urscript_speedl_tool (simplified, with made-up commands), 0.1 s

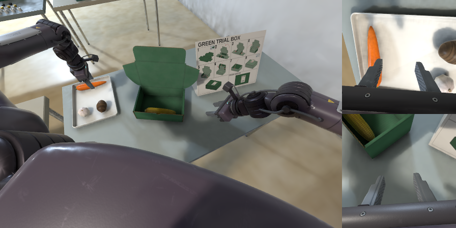R 190 492 307, -37 82 44, 66 -10 75, 50. L -451 531 512, -7 99 10, 32 12 -94, 58. Base. Camera 1440, 0 87 50, 100 0 0

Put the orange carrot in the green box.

right: speedl(in_tool([0.000, 0.000, 0.000, 0.00, 0.00, 0.00]), a=5)
right: rq_move(139)
left: speedl(in_tool([-0.160, -0.171, 0.058, 0.12, -0.04, -0.20]), a=5)
left: rq_move(121)
set_base([0.000, 0.000, 0.00])
